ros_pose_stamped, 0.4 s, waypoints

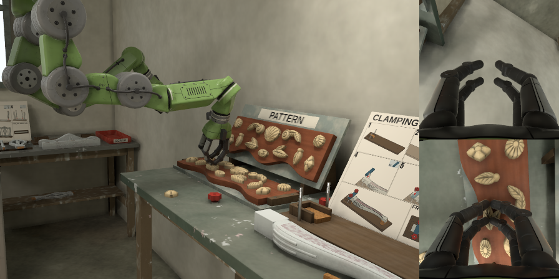R 578 -103 70, 3 37 -93, 100 -9 0, 0, tips 19 -5 146, 18 10 146, -18 7 147, -18 -7 147. L 586 299 205, 59 12 -80, -37 92 -13, 19, tips 19 17 147, 18 -18 147, -18 -18 147, -18 17 147. Base. Camera -111 -1268 371, 50 85 -17, 87 -50 2
right_pose: {position: {x: 0.5784, y: -0.1026, z: 0.0697}, orientation: {x: -0.723, y: -0.664, z: -0.140, w: 0.127}}
right_gripper: {position: 0.0000}
right_thumb: {thumb_x: 0.0187, thumb_y: -0.0055, thumb_z: 0.1465}
right_index: {index_x: 0.0184, index_y: 0.0097, index_z: 0.1463}
right_middle: {middle_x: -0.0184, middle_y: 0.0073, middle_z: 0.1469}
right_ring: {ring_x: -0.0184, ring_y: -0.0073, ring_z: 0.1468}
left_pose: {position: {x: 0.5861, y: 0.2994, z: 0.2053}, orientation: {x: -0.199, y: 0.926, z: -0.003, w: 0.320}}
left_gripper: {position: 0.0194}
left_thumb: {thumb_x: 0.0188, thumb_y: 0.0175, thumb_z: 0.1471}
left_index: {index_x: 0.0184, index_y: -0.0179, index_z: 0.1466}
left_middle: {middle_x: -0.0184, middle_y: -0.0175, middle_z: 0.1468}
left_ring: {ring_x: -0.0184, ring_y: 0.0174, ring_z: 0.1467}
base: {forward: 0.0000, left: 0.0000, turn_left: 0.000}

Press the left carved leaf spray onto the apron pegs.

right_pose: {position: {x: 0.5770, y: -0.1018, z: 0.0524}, orientation: {x: -0.724, y: -0.664, z: -0.140, w: 0.127}}
right_thumb: {thumb_x: 0.0187, thumb_y: -0.0020, thumb_z: 0.1459}
right_index: {index_x: 0.0184, index_y: 0.0043, index_z: 0.1466}
right_middle: {middle_x: -0.0184, middle_y: 0.0017, middle_z: 0.1452}
right_ring: {ring_x: -0.0184, ring_y: -0.0035, ring_z: 0.1456}
left_pose: {position: {x: 0.5850, y: 0.2997, z: 0.2057}, orientation: {x: -0.199, y: 0.926, z: -0.003, w: 0.320}}
left_gripper: {position: 0.0196}
left_thumb: {thumb_x: 0.0190, thumb_y: 0.0182, thumb_z: 0.1475}
left_index: {index_x: 0.0184, index_y: -0.0176, index_z: 0.1465}
left_middle: {middle_x: -0.0184, middle_y: -0.0171, middle_z: 0.1467}
left_ring: {ring_x: -0.0184, ring_y: 0.0171, ring_z: 0.1466}
base: {forward: -0.0002, left: 0.0000, turn_left: 0.000}
